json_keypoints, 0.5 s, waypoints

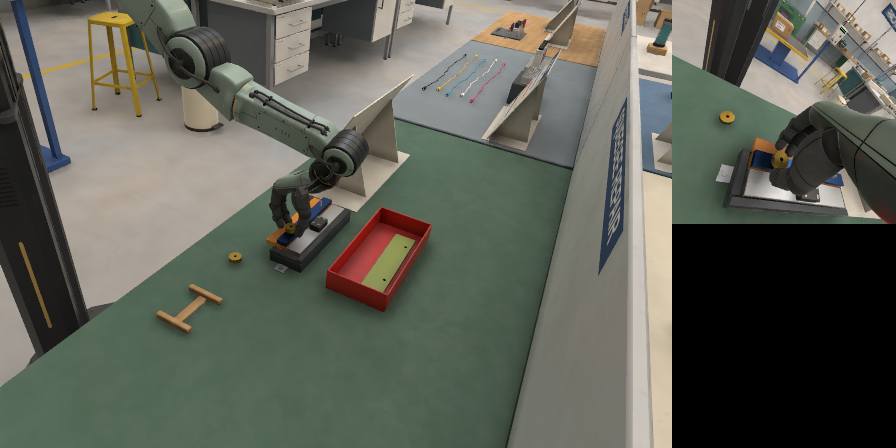R 446 -352 75, 1 0 -100, -34 94 0, 30, tips 19 31 149, 31 81 150, 8 81 150, -13 48 80. Base. Camera 118 -1179 712, 38 72 -57, 91 -41 10
{"arm": {"points": [444.2, -352.6, 195.1, 454.2, -375.8, 75.1, 436.9, -328.7, 75.1], "thumb": [19.3, 31.4, 148.9], "index": [30.9, 80.7, 150.2], "middle": [7.9, 80.7, 150.2], "ring": [-13.3, 48.5, 79.7]}, "base": [0.0, 0.0, 0.000]}

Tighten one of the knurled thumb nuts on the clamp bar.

{"arm": {"points": [444.8, -352.3, 195.4, 451.8, -371.4, 75.4, 437.1, -333.0, 75.4], "thumb": [19.3, 37.4, 148.9], "index": [30.9, 74.7, 150.2], "middle": [7.9, 74.7, 150.2], "ring": [-13.4, 48.5, 79.4]}, "base": [0.2, 0.1, 0.000]}
